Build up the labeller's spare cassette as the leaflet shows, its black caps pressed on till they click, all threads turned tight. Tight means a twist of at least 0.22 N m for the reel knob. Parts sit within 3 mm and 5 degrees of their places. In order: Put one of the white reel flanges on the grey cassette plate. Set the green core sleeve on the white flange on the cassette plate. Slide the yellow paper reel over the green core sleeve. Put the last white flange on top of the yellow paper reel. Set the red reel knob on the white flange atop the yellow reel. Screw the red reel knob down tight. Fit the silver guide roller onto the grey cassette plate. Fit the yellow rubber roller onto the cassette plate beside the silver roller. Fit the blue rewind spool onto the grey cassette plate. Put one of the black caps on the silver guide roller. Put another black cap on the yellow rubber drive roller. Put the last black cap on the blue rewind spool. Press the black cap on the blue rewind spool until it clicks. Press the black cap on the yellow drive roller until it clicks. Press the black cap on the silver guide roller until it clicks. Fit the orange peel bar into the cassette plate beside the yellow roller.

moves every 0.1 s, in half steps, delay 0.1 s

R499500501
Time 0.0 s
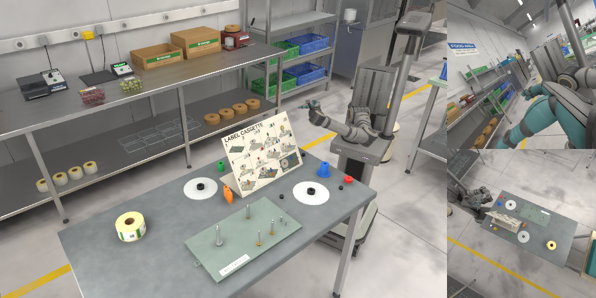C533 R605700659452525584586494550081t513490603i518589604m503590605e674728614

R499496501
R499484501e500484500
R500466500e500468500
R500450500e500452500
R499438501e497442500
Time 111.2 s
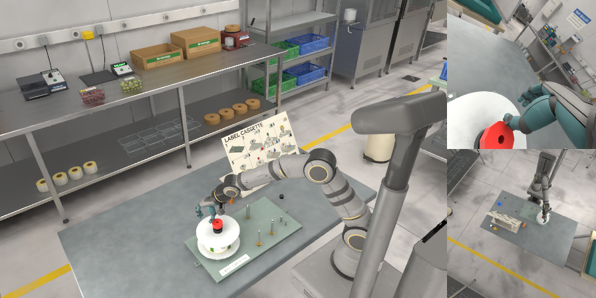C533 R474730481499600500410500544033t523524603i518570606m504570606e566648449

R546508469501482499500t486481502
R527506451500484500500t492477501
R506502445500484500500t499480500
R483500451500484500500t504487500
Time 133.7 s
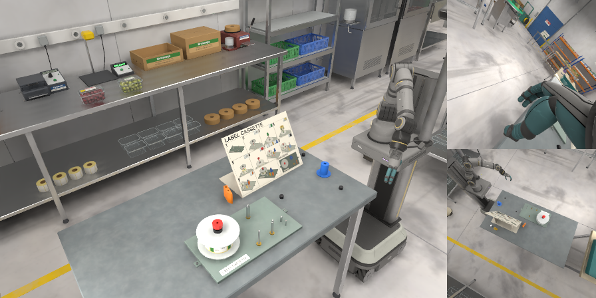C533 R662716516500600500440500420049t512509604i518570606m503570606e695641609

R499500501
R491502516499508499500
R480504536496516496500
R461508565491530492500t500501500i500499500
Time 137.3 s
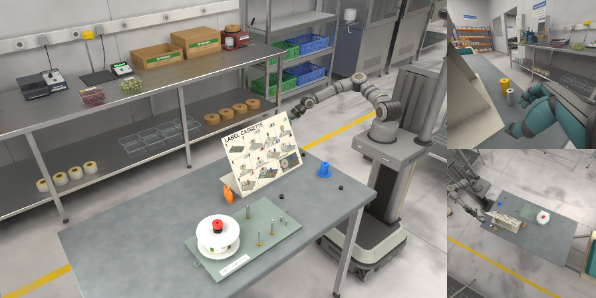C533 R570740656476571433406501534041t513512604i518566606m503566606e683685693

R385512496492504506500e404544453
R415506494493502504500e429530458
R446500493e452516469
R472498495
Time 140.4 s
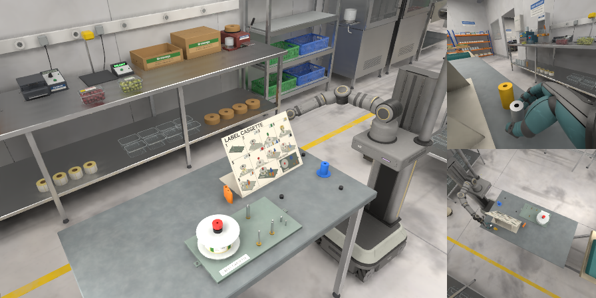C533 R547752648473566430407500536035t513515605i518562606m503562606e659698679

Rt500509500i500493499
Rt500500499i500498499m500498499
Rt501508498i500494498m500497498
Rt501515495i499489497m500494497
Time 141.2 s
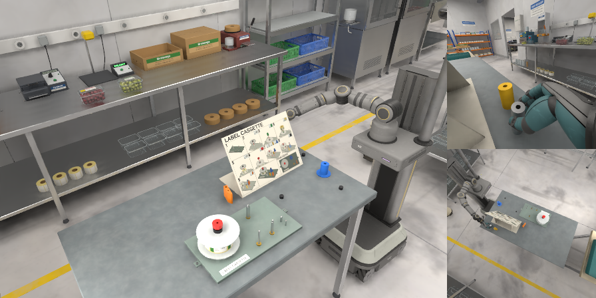C533 R547752648473566430407500536015t513524604i517551605m503553605e659698679

R499438499
R500414497
R501394499
R500382500
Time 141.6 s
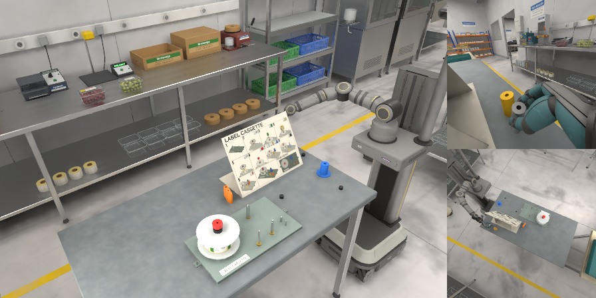C533 R547743648473566430407500536015t513524604i519550605m503553605e660692679

R500378500
R500384500
R501396499
R500422497
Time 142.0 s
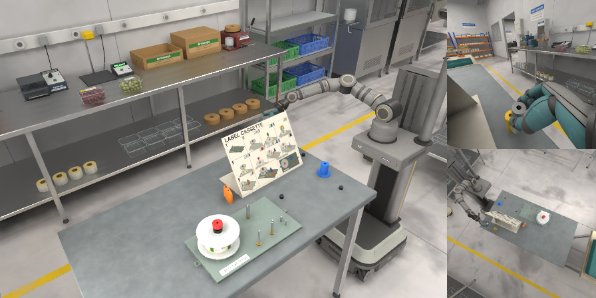C533 R547722648473566430407500536015t513524604i519550605m503553605e662680678

R500448497
R499474499
hold
hold
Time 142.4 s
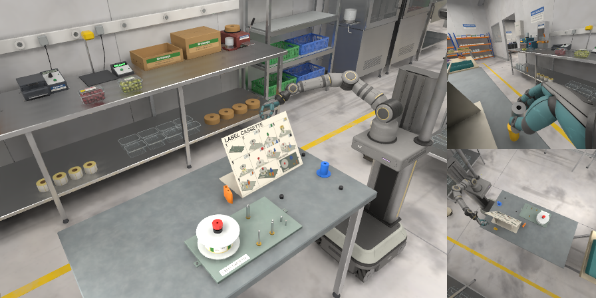C533 R547712648473566430407500536015t513524604i519550605m503553605e663675676

hold
hold
B500501499
B500505494
B499510487
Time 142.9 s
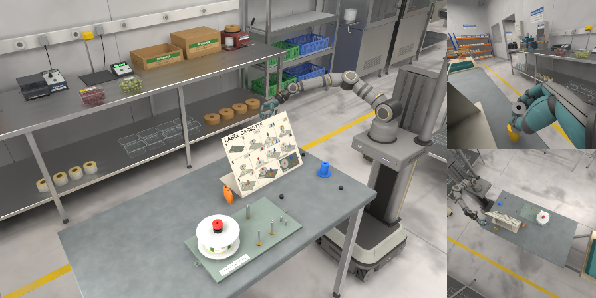C533 R547711648473566430407500536015t513524604i519550605m503553605e663675676

B498517480
Rt503520493i498489496m500491496 B498523473
B498528466
B497533460
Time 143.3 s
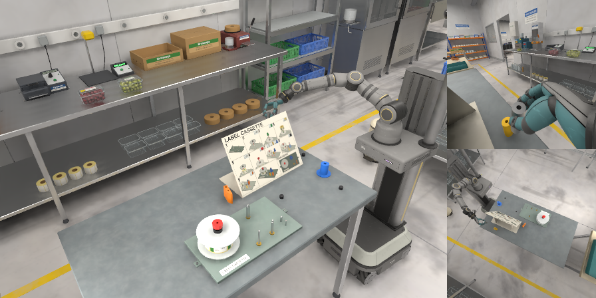C533 R553711653468566432409500542015t513524604i518550605m503553605e669675674

B497539454
B497544447
B497548442
B497552437
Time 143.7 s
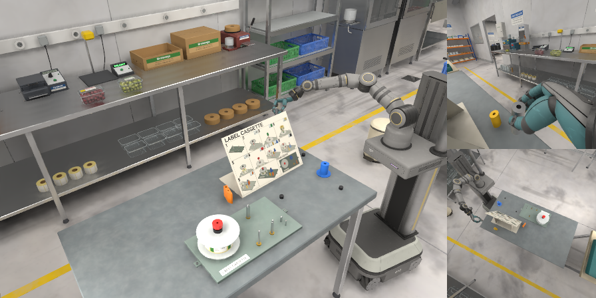C533 R567711663459566437416500555015t514524604i518551605m503552605e684675667

Rt500519494m501492497 B497555433
B497559428
B497562425
B497565422
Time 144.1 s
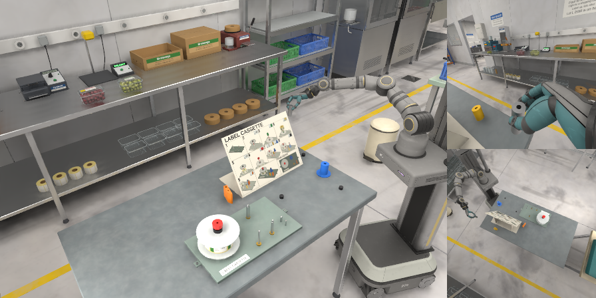C533 R589711674447566447430500571015t513524604i518551605m503553605e703675654

B497567419
R499500499500502500500 B498569417
B498570416
R497500497 B497570415
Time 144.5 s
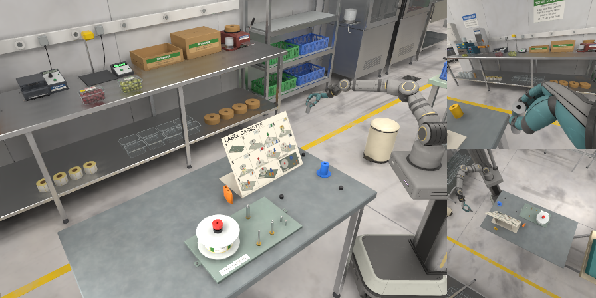C533 R617711679435566462449500586015t513524604i518551605m503553605e723675633

B497570415
B498570415
B498570416
B497568418
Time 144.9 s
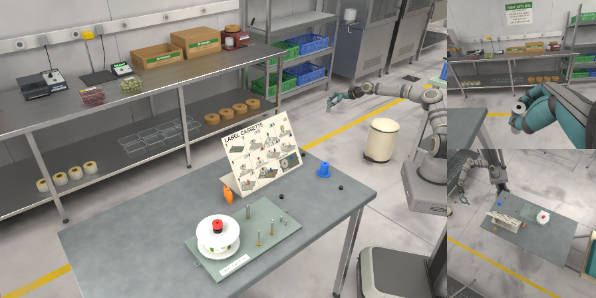C533 R646711678428566480473500596015t513524604i518551605m503553605e737675606

B497566420
B497564423
B497561426
B497558430
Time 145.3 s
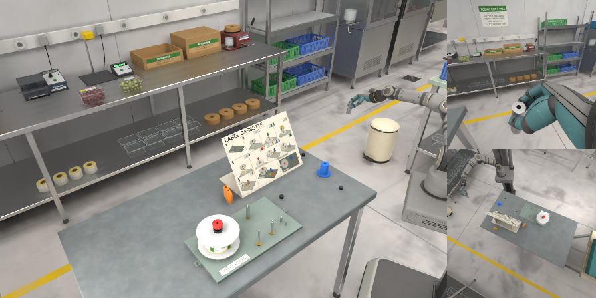C533 R673711670425566497497500600015t513524604i518551605m503553605e744675578

B497554434
B497551439
B497546444
B498542450
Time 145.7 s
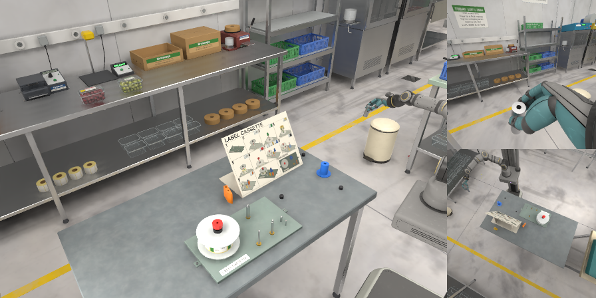C533 R692711659426566512516500599015t513524604i518551605m503553605e745675555

B498536456
B498531462
Rt500519493 B497526468
B498521475
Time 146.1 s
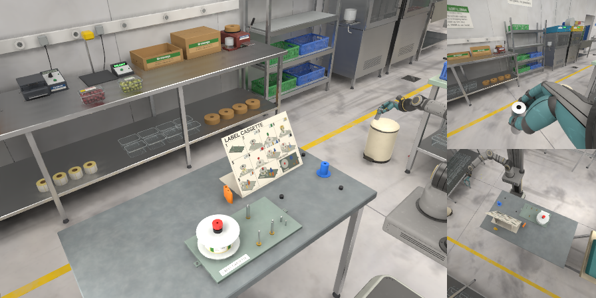C533 R704711650428566521528500596015t513524604i518551605m503553605e743675539

B499515482
R500500503 B499509489
hold
hold
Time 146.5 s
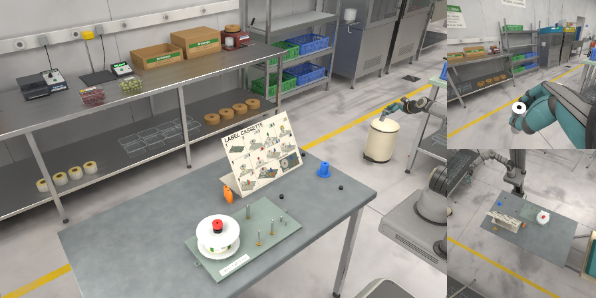C533 R708711646429566525533500594015t512524604i518551605m503553605e741675532

hold
hold
hold
R489502495503502494500
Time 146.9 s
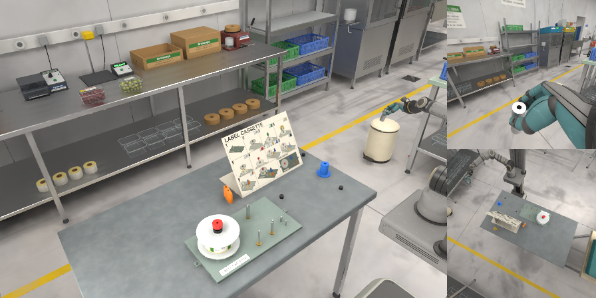C533 R708711647429566525533500594015t512524604i518551605m503553605e741675532

R473506488507506490500
R447512475512510478500
R428518465518512473500
R427520461516510471500
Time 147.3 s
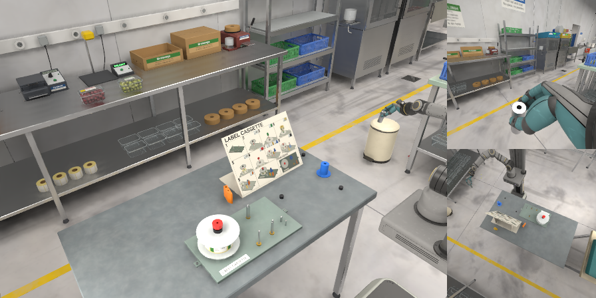C533 R703713644436570530536493593015t512524604i518551605m503553605e739669530

R432518464515506476500
R441514469514504477500
R437512468512500476500e411450490
R421516461511496471500e430466489
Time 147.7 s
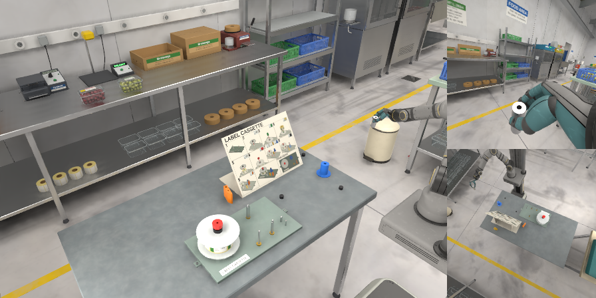C533 R691717638448576539537479590015t512524604i518551605m503553605e722653528

R407526453503490467500e446478490
R397532449495482465500e450484494
R395532451486478465500e455488498
R404528456481476468500e462494502
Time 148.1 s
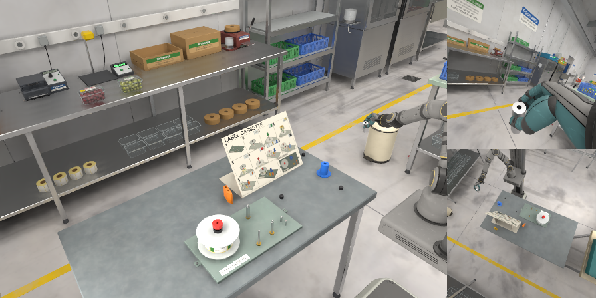C533 R676721631460584538526471592015t512524604i518551605m503553605e711648526

R418522464479478475500e469498504
R440514473482482481500e476500505
R460510481487486488500
hold
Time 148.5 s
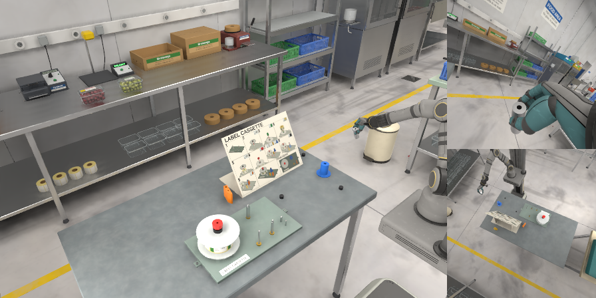C533 R663725624470592524511479597015t512524604i518551605m503553605e705648527

R493502496
hold
hold
hold
hold
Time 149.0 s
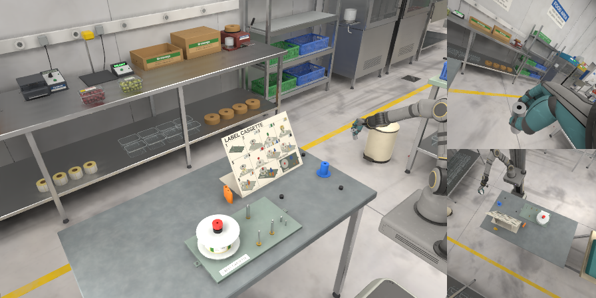C533 R661726623471593521508481598015t512524604i518551605m503553605e704648527

hold
hold
R501500499
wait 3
R491498489499498501500
R478496471499494504500e514496488
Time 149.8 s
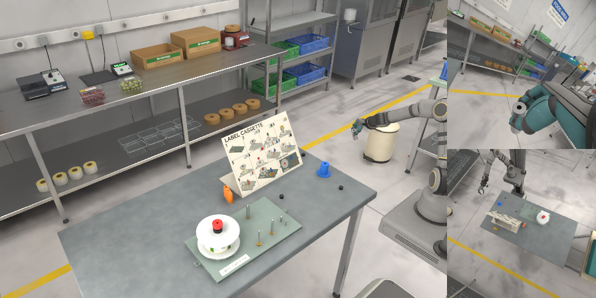C533 R661726623471593521508481598015t512524604i518551605m503553605e704647527

R457492443499488507500e525490479
R444490420497482509500e535486472
R433484399495478511500e534482464
R429482389493476513500
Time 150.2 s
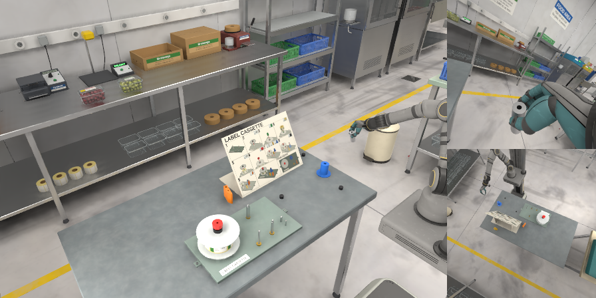C533 R655725615467592518503482598015t512524604i518551605m503553605e707646524

R430480382493474513500
R431480377493472513500
R434480377493472513500
R437476377490470513500
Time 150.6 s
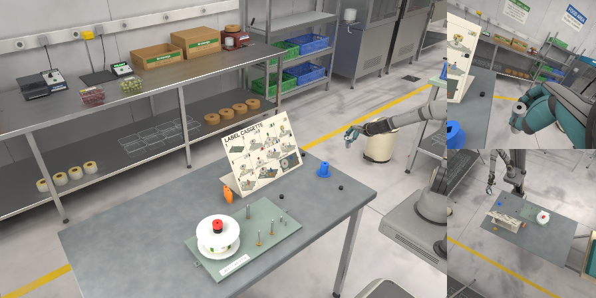C533 R642721595458590510490484598015t512524604i518551605m503553605e710642515

R436472379490470513500
R434468380490468510500
R429462386490468510500
R423458392490468507500
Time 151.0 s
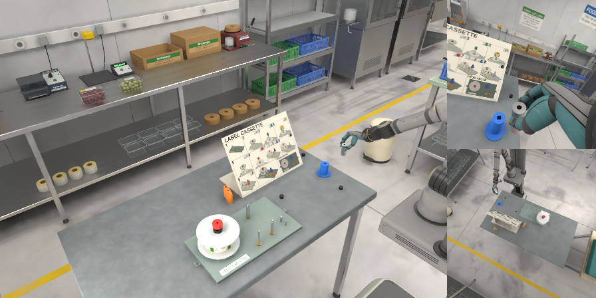C533 R631716573450587498474487596015t512524604i518551605m503553605e711638504

R418456398489470506500
R411454405489472503500
R406450411490474502500
R399446415493474502500
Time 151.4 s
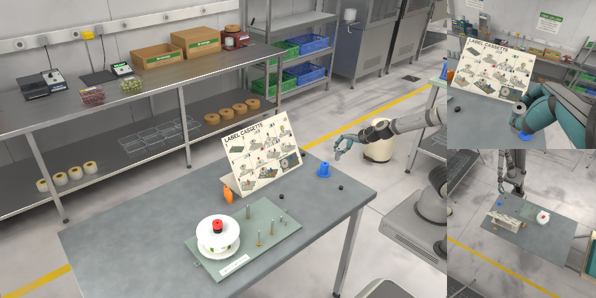C533 R617709555449585485458491590015t512524604i518551605m503553605e705635493

R393446418493476502500
R390448421494478500500
R387454421494480500500
R389458420494482500500m501490496
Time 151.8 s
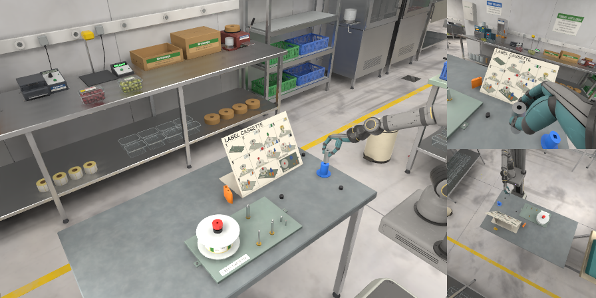C533 R599700540452584474445495584015t512524604i518551605m503553605e698635491

R387466418494484500500
R389472417496486499500
R389482414497488500500
R390492413497490500500
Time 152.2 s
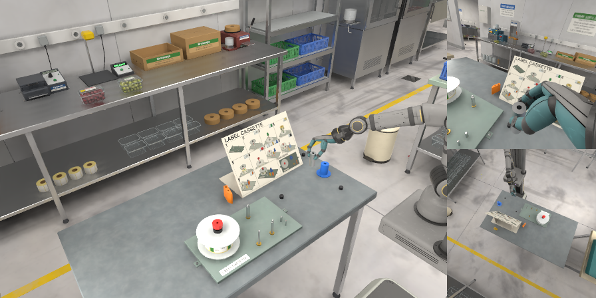C533 R580694526456584467437498578015t512524604i518551605m503553605e688636493

R393506410497492500500
R396516410496494502500
R398530409496496502500
R403542411496498502500
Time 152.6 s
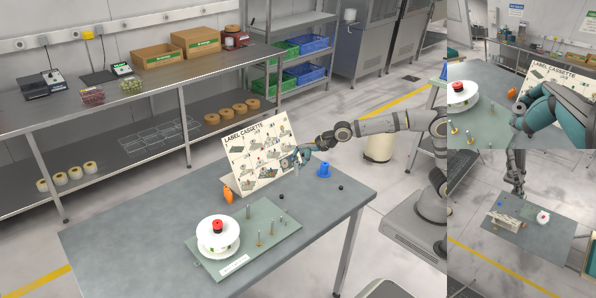C533 R560694510459583463433499574015t512524604i518551605m503553605e674640492

R407554412496500502500
R413562415494502503500
R417570416494502503500
R421576417494504503500
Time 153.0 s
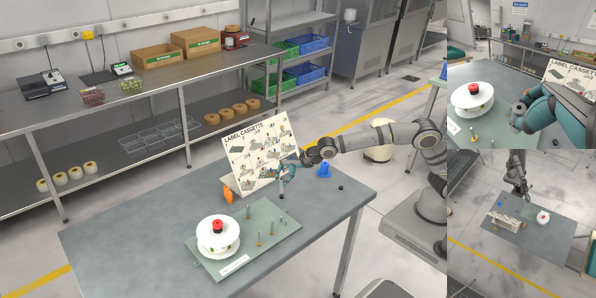C533 R544703494459582461432501574015t512524604i518551605m503553605e659649487

R424582417494504503500
R427584420496506504500
R439582431496506504500
R453574445
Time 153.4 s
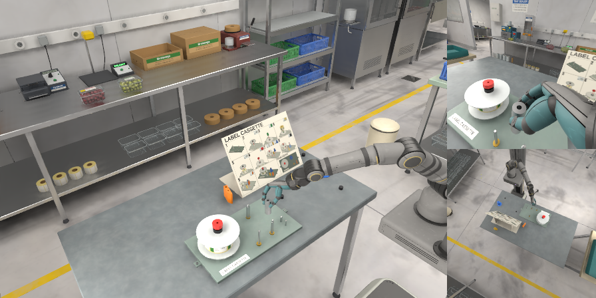C533 R530717480457581459434503575015t512524604i518551605m503553605e646663479

R471554467497502503500
R485534483
R496516496
R499506501
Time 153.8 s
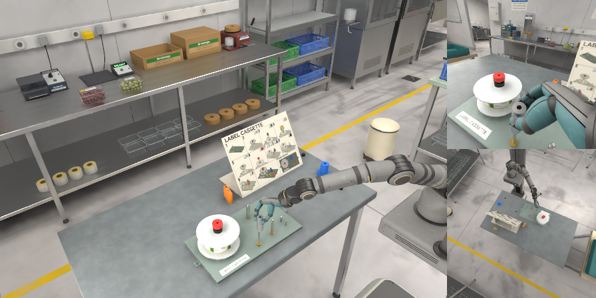C533 R523727472455579459435503576015t512524604i518551605m503553605e640675475

hold
hold
hold
hold
hold
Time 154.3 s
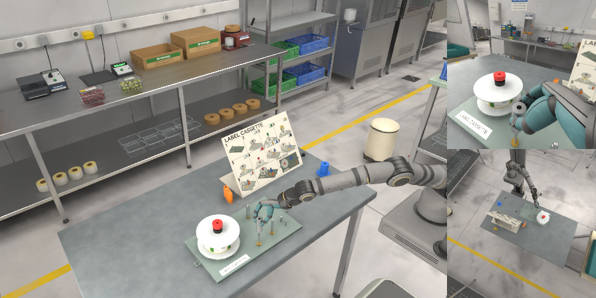C533 R523728472455579459435503576015t512524604i518551605m503553605e640676475

R503496503
hold
R503496503
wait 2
R500500503501502501500
R500504503503504503500
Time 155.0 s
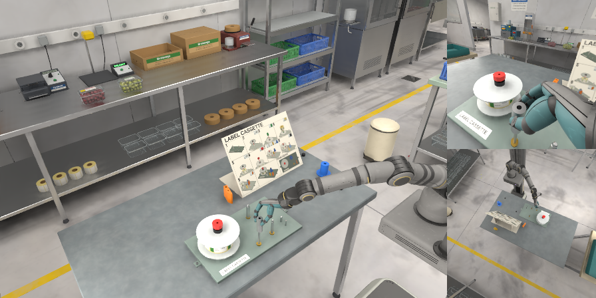C533 R523728472455579459435503576015t512524604i518551605m503553605e640676475

R501510501
R503514500503502503500
R503522503501502501500
R503530503
